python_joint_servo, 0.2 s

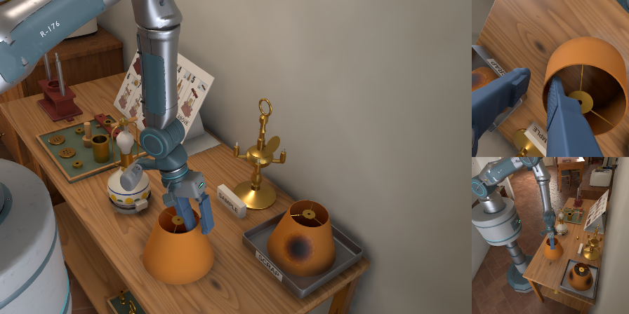R joints 5 62 118 -108 19 90, 472 -112 126, 8 -31 -95, -21 92 -32, 30. Torso joints 414. Base. Camera -142 -660 948, 65 47 -59, 62 -78 7
arm.servo_j([0.081, 1.080, 2.051, -1.880, 0.326, 1.569])
arm.gripper.move(0.030)
torso.move(0.414)
base.move(0.000, 0.000, 0.000)

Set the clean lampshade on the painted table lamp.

arm.servo_j([0.094, 1.109, 2.031, -1.926, 0.328, 1.603])
